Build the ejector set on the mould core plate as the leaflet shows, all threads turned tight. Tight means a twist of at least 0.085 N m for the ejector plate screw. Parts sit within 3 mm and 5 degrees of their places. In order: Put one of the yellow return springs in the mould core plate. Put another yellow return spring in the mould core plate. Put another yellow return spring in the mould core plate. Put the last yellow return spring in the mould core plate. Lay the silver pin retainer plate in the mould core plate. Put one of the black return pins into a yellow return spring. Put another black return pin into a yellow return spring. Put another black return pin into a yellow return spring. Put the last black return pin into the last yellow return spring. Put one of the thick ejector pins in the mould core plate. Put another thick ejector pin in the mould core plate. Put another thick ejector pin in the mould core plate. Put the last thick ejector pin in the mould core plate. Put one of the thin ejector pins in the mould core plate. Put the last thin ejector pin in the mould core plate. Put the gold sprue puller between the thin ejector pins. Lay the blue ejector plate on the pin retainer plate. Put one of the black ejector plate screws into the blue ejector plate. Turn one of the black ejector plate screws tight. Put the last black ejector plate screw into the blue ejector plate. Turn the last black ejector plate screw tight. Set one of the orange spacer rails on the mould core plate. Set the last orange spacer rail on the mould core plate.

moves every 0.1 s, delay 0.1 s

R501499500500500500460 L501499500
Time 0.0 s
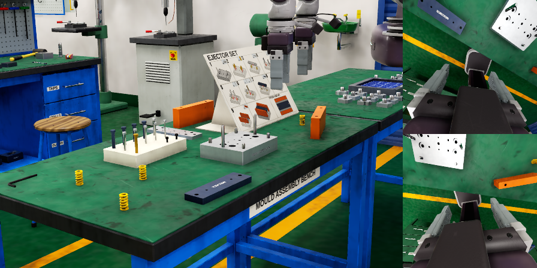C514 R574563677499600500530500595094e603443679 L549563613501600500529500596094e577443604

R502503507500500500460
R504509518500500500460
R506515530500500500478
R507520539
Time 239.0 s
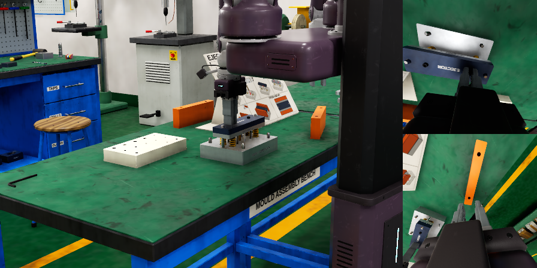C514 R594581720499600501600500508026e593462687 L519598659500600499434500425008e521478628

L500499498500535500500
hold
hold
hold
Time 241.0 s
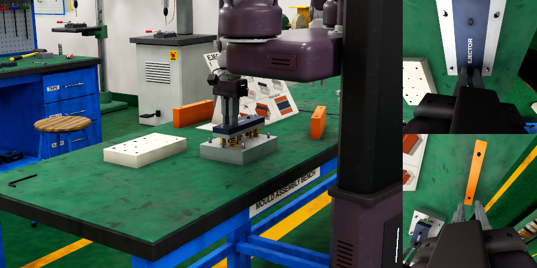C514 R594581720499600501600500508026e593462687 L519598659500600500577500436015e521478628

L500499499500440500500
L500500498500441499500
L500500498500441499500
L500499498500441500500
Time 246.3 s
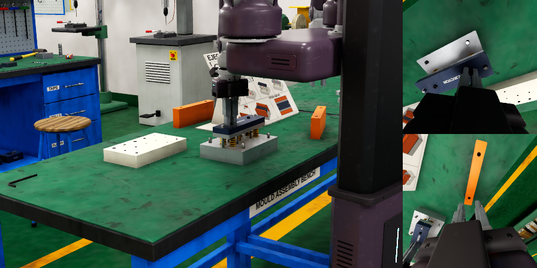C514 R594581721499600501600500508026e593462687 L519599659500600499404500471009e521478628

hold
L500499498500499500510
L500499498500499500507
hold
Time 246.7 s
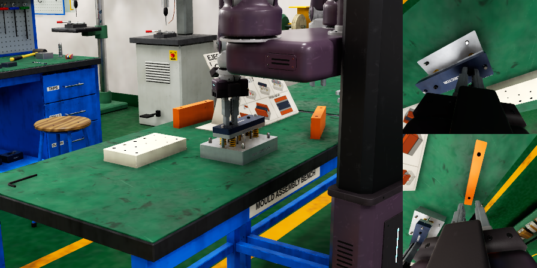C514 R594581721499600501600500508026e593462687 L519599658500600499404500471019e521478628

L500499500
L500500500500487500500
L500499499500463500500
L500499499500446500500
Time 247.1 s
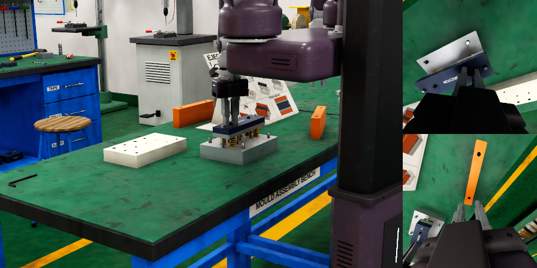C514 R594581720499600501600500508026e593462687 L519599659500600499407500463016e521478628

L500499499500441500500
L500499499500441500500
L500499498500441500500
L500499498500441500500
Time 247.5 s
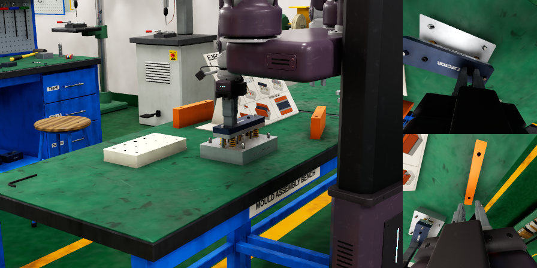C514 R594581720499600501600500508026e593462687 L519599659500600499465499406016e521478628

L500499499500441500500
L500499499500441500500
L500500498500441500500
L500499498500440500500
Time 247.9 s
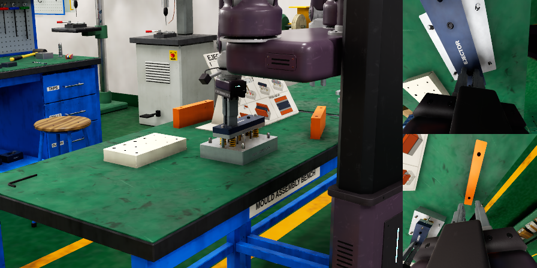C514 R594581721499600501600500508026e593462687 L519599659500600500551499414016e521478628

L500499499500440500500
L500499499500441500500
L500499498500441499500
L500499498500441499500
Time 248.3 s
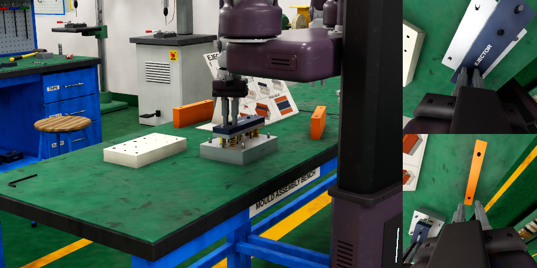C514 R594581720499600501600500508026e593462687 L519599659500600499599500486016e521478629

L500499499500441500500
L500500499500441500500
L500500499500441500500
L500499498500441500500
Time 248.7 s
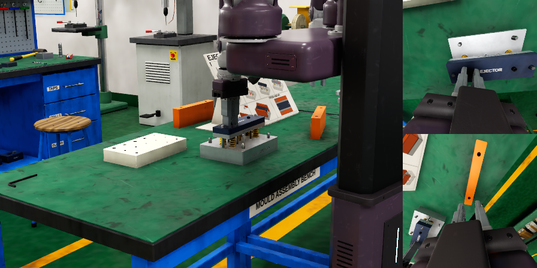C514 R594581720499600501600500508026e593462687 L519599659500600499573500568016e521478629

L500499499500440500500
L500499499500440500500
L500499498501441500500
L500499498501441500500
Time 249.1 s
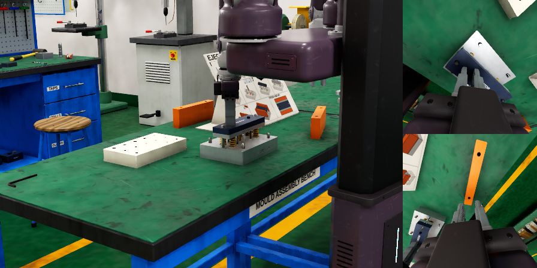C514 R594581720499600501600500508026e593462687 L519599659500600499493501600016e521479629

L500499499500441500500
L500499499500441500500
L500499499500441500500
L500499498500454500500
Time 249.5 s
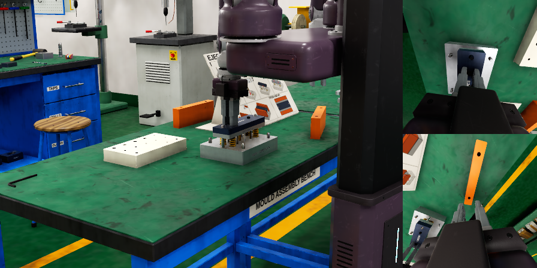C514 R594581720499600501600500508026e593462687 L519599659500600499418501557016e521478629

L500499498500477500500
hold
hold
L500499499501501500484
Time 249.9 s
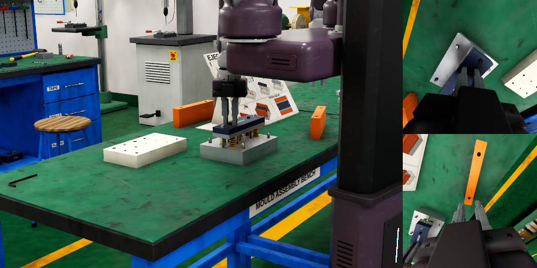C514 R594581720499600501600500508026e593462687 L519599658500600499402501518016e521478629

hold
hold
hold
L500499499500504500500
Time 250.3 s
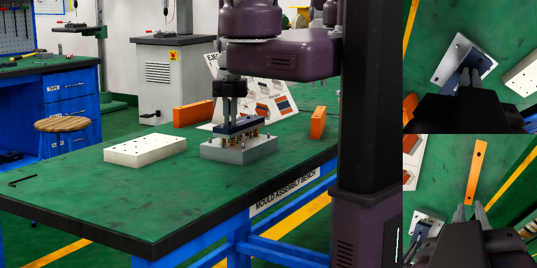C514 R594581720499600501600500508026e593462687 L519599659500600500402500519009e521478628

L500500499500525500500
L500500499500547500500
L500500499500557500500
L500500499500558500500
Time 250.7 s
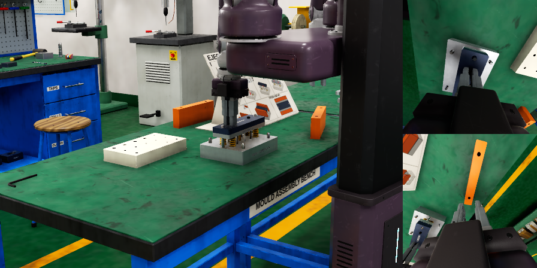C514 R594581720499600501600500508026e593462687 L519599659500600499421501562009e521478629

L501500499500559500500
L501500499501559500500
L501500498501559500500
L501500498500559500500
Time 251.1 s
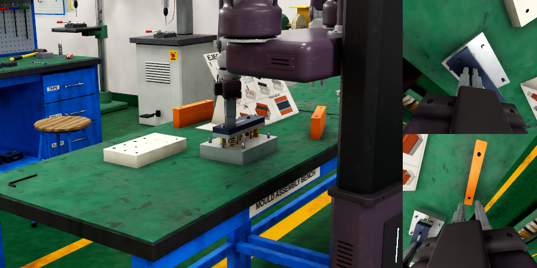C514 R594581720499600501600500508026e593462687 L519599659500600500498500600009e521478628

L500500498500559500500
L500500498500559500500
L500500498500559500500
L500500498500559500500
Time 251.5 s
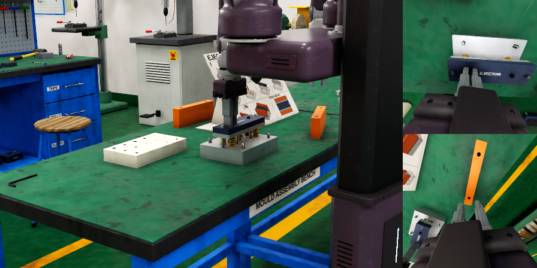C514 R594581721499600501600501508026e593462687 L519599659500600500576500565009e521478628

L500500498500559501500
L500500498500559501500
L500500498500559500500
L500500498500559500500
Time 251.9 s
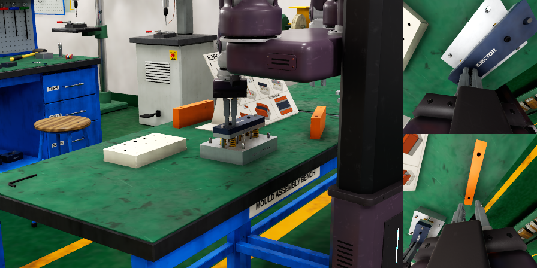C514 R594581721499600501600501508026e593462687 L519599659500600500598500482008e521478628

L500500498500559500500
L500500498500559501500
L500500498500560501500
L500500498500560500500
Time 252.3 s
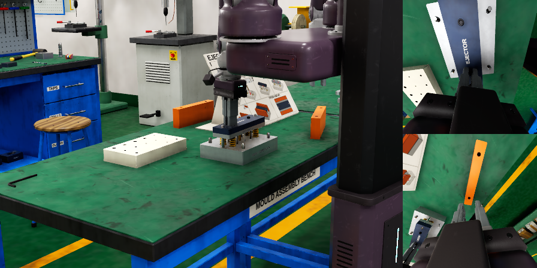C514 R594581721499600501600501508026e593462687 L519599659500600499548499412008e521478628

L500500498500559500500
L500500498500559500500
L500500498500559500500
L500500498500559500500
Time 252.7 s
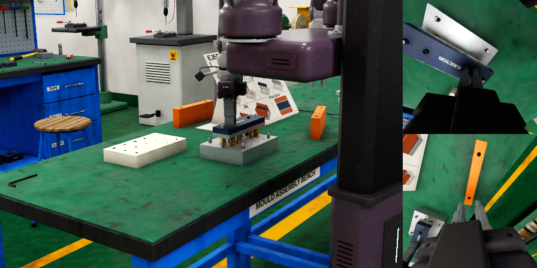C514 R594581721499600501600500508026e593462687 L519599659500600499461499408008e521479628

L500500498501559500500
L500500498501555500500
L500500498500534500500
L500500499500512500500
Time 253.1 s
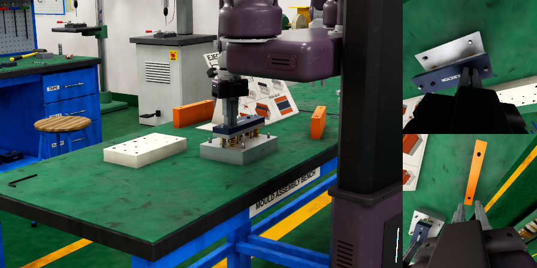C514 R594581720499600501600500508026e593462687 L519599659500600500406500465008e521478628

L500500499500502500500
hold
L500500499500499500510
L500500499500499500507
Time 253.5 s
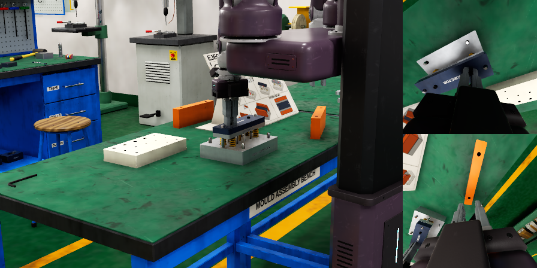C514 R594581720499600501600500508026e593462687 L519599659500600499405500470008e521479628

hold
L500500499
L500500499500496500500
L500499499500475500500
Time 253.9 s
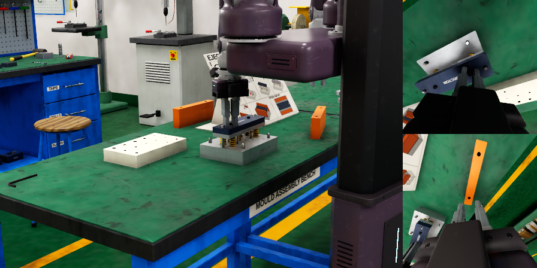C514 R594581720499600501600501508026e593462687 L519599659500600499405500469016e521479628

L500499499500453500500
L500499499500442500500
L500499499500440500500
L500499499500441500500
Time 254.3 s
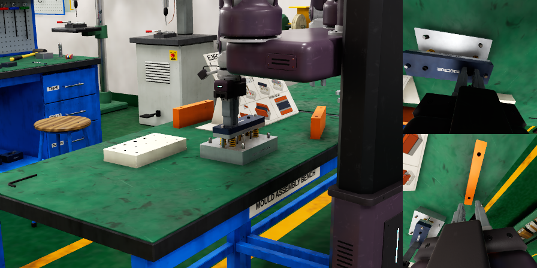C514 R594581721499600501600500508026e593462687 L519599659500600499447499415015e521479628

L500499499500441500500
L500499499500441500500
L500499499500441500500
L500499498500440500500
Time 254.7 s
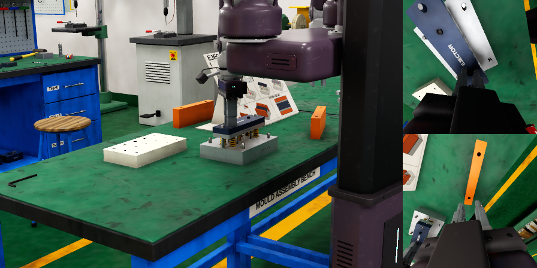C514 R594581721499600501600500508026e593462687 L519599659501600499532499405015e521479628

L500499498500440500500
L500499499500441500500
L500499499500441500500
L500499499500441500500
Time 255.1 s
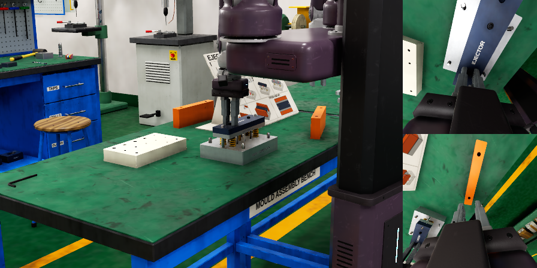C514 R594581720499600501600500508026e593462687 L519599659500600500594500466015e521478628

L500499498500441500500
L500500498500441500500
L500500499500441500500
L500499499500440499500
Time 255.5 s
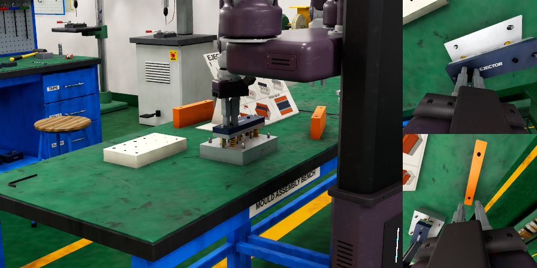C514 R594581720499600501600500508026e593462687 L519599658500600499586501551015e521478629

L500499499500440499500
L500499499500441500500
L500499498500441500500
L500499498500441500500
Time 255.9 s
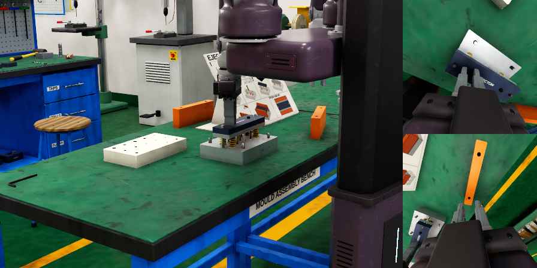C514 R594581721499600501600500508026e593462687 L519599659500600499514501599015e521479629

L500499498500441500500
L500499499500441500500
L500499499500440500500
L500500499500441500500
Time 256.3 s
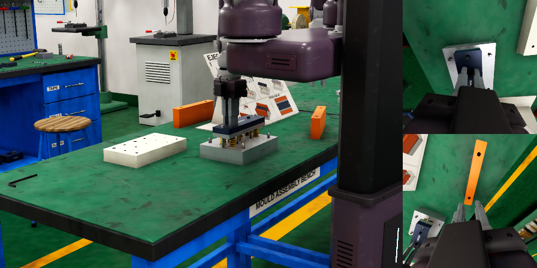C514 R594581720499600501600500508026e593462687 L519599659501600499432501573015e521478629

L500499498500445501500
L500499498500465501500
L500499499
hold
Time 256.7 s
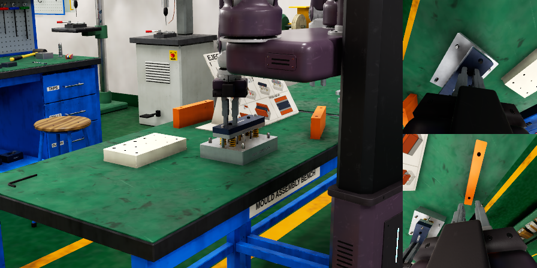C514 R594581721499600501600500508026e593462687 L519599659500600499402500518015e521478629

L500499499501500500500
hold
hold
L500499498500500500485
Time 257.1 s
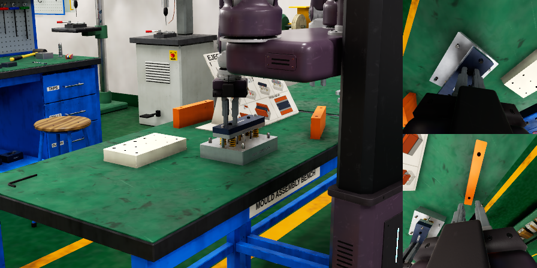C514 R594581721499600501600500508026e593462687 L519599659500600500401500517015e521478629

hold
hold
hold
L500500498500504500500
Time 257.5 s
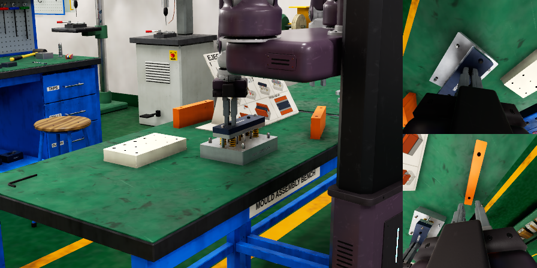C514 R594581721499600501600500508026e593462687 L519599659500600500401500517009e521478629

L500500498500524500500
L500500498500545500500
L500500498500555500500
L500500498500556500500
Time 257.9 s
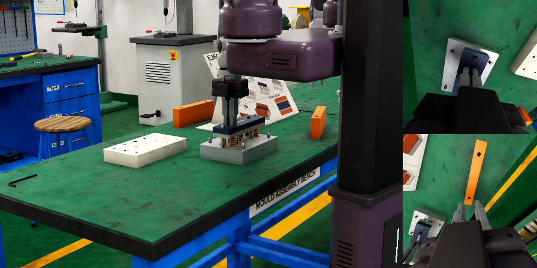C514 R594581721499600501600500508026e593462687 L519599659500600500419500559009e521478629

L500500498500556500500
L500500498500556500500
L500500498500556500500
L500500498500557500500
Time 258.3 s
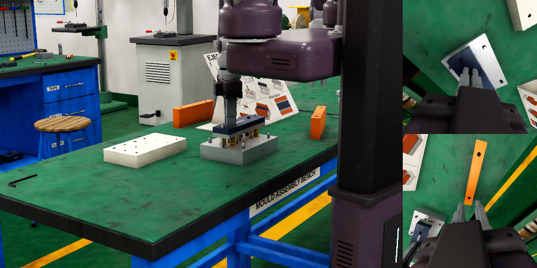C514 R594581721499600501600500508026e593462687 L519599659500600500490500600009e521478629

L500500498500557500500
L500499498500556500500
L500499498500556501500
L500499498500557501500
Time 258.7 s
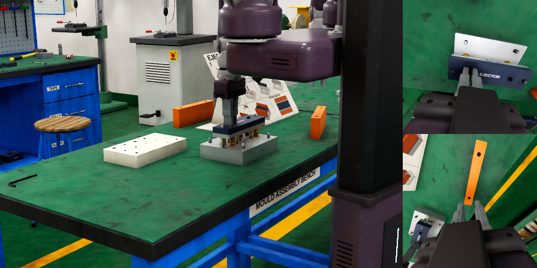C514 R594581721499600501600500508026e593462687 L519599659501600500569500573009e520478629

L500499498500557500500
L500499498500556500500
L500499498500556500500
L500499498500557500500
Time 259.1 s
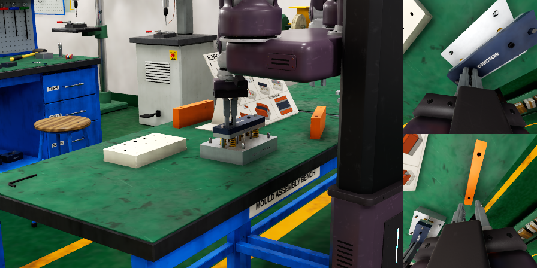C514 R594581721499600501600500508026e593462687 L519599659500600500600500497009e521478629

L500499498500557501500
L500499499500557501500
L501499500500557500500
L501499499500557500500
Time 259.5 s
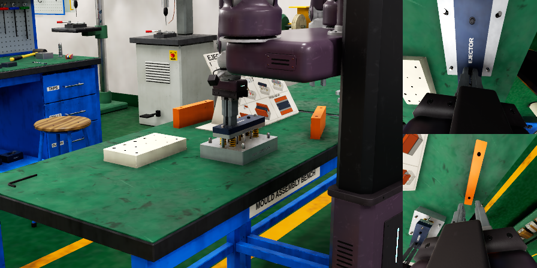C514 R594581720499600501600500508026e593462687 L519599659500600499563499422009e521478629

L501499499501557500500
L500499498501557500500
L500499498500557500500
L500499498500553500500
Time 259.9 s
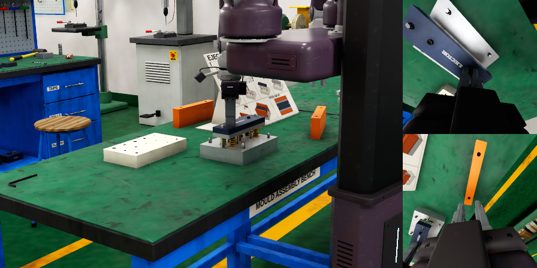C514 R594581721499600501600501508026e593462687 L519599659500600500483500401009e521478629

L500499498500533500500
hold
L500499499500502500500
hold
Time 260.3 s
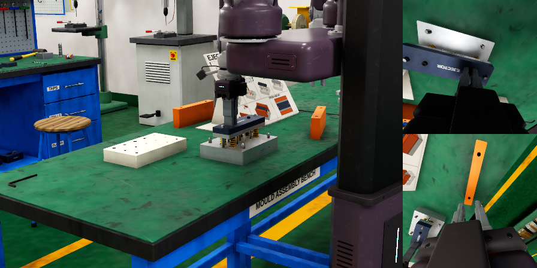C514 R594581721499600501600500508026e593462687 L519599659500600499446500416008e521478629

hold
L500499499500519500500
L500499499500536500500
L500499499501527500500
L500499499501510500500
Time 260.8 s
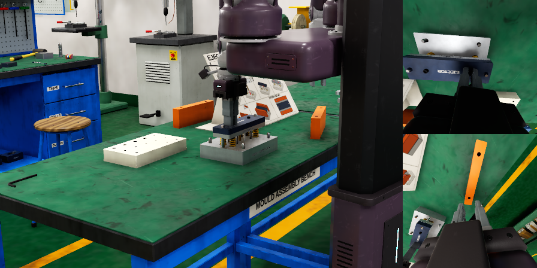C514 R594581720499600501600500508026e593462687 L519599659500600499426499433009e521478629

hold
hold
L500499499500519500500
L500499499500535500500
